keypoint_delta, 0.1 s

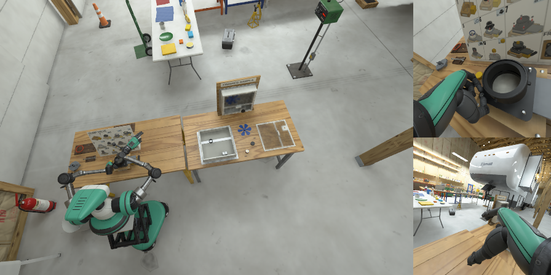R -695 1415 726, 7 73 68, 68 -53 50, 96, tips 15 -12 123, 23 106 124, 7 106 125, -10 40 66, -21 39 60. L -1001 1691 560, 9 99 13, 81 1 -58, 5, tips 18 -32 106, 19 -60 108, 6 -44 66, -10 -41 59, -22 -40 54. Base. Camera 1757, -6 89 45, 100 7 0

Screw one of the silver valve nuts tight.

R500500500t500500500i500500500m500500500r500500500l500500499 L500500500496500502504500497t500498500i499499500m500500505r500501505l501500503 B500500500
